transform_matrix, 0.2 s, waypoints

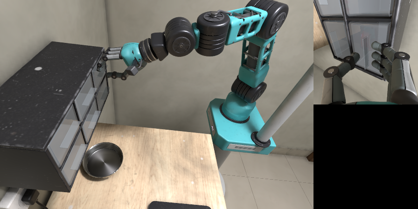R 618 266 384, 85 0 -53, 53 2 85, 20, tips 0 -18 122, 19 17 123, 0 17 123, -19 16 123. Camera 477 708 679, -3 -73 -68, -99 -5 10
matrix: -0.010 0.528 0.849 0.618 1.000 0.015 0.002 0.266 -0.012 0.849 -0.528 0.384; gripper: 0.020; thumb: 0.000 -0.018 0.122; index: 0.019 0.017 0.123; middle: 0.000 0.017 0.123; ring: -0.019 0.016 0.123

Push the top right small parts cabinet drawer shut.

matrix: -0.010 0.527 0.850 0.608 1.000 0.015 0.002 0.266 -0.012 0.850 -0.527 0.384; gripper: 0.025; thumb: 0.000 -0.022 0.122; index: 0.019 0.021 0.123; middle: 0.000 0.021 0.123; ring: -0.019 0.022 0.123
